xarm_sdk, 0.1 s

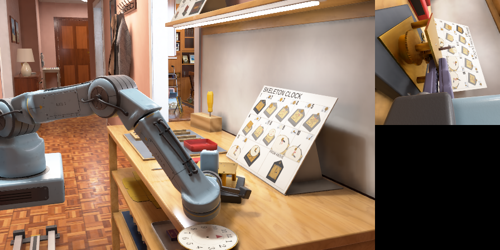R 563 -341 69, 52 86 -1, 0 1 100, 3. Base. Camera 171 -1255 387, 32 93 -19, 94 -33 0
arm.set_servo_cartesian([562.9, -340.6, 68.9, 90.4, 0.4, 149.0])
arm.set_gripper_position(33)
base.move(0.0, 0.0, 0.0)

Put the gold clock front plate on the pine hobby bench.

arm.set_servo_cartesian([562.9, -340.6, 88.9, 90.4, 0.5, 149.0])
arm.set_gripper_position(0)
